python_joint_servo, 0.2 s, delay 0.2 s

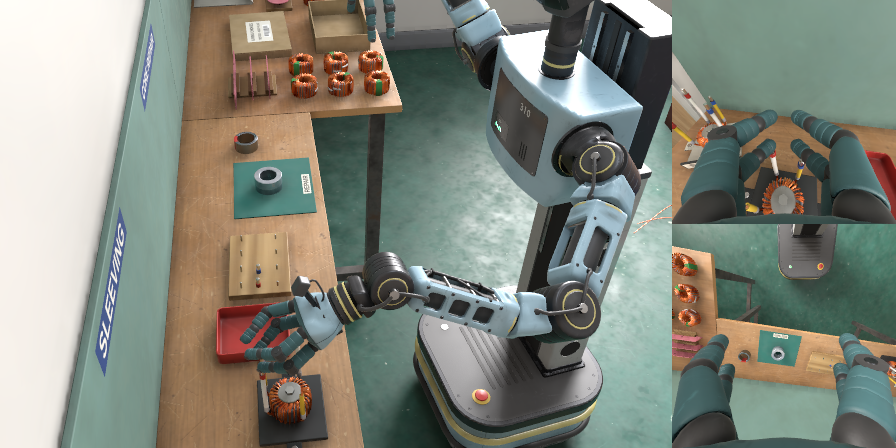R joints -24 147 68 81 -39 115 139, 367 -179 1193, 0 0 -100, 0 100 0, 112, tips 19 -66 131, 19 66 131, -19 66 131, -19 -66 131. L joints 53 47 -31 82 40 -50 108, 723 372 972, 92 1 -40, 0 -100 -2, 13, tips 19 15 131, 19 -15 131, -19 -17 131, -19 15 131. Torso joints 561. Base. Camera 792 1031 1817, -21 -71 -67, -96 29 -1
right.servo_j([-0.427, 2.558, 1.181, 1.421, -0.680, 1.999, 2.418])
right.gripper.move(0.112)
right.move_thumb(0.019, -0.066, 0.131)
right.move_index(0.019, 0.066, 0.131)
right.move_middle(-0.019, 0.066, 0.131)
right.move_ring(-0.019, -0.066, 0.131)
left.servo_j([0.930, 0.815, -0.543, 1.427, 0.694, -0.866, 1.885])
left.gripper.move(0.013)
left.move_thumb(0.019, 0.015, 0.131)
left.move_index(0.019, -0.015, 0.131)
left.move_middle(-0.019, -0.017, 0.131)
left.move_ring(-0.019, 0.015, 0.131)
torso.move(0.561)
base.move(0.000, 0.000, 0.000)

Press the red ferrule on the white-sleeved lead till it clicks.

right.servo_j([-0.421, 2.559, 1.183, 1.418, -0.677, 2.006, 2.420])
left.servo_j([0.996, 0.793, -0.554, 1.519, 0.717, -0.998, 1.927])
left.move_middle(-0.019, -0.014, 0.132)
left.move_ring(-0.019, 0.016, 0.131)
torso.move(0.560)
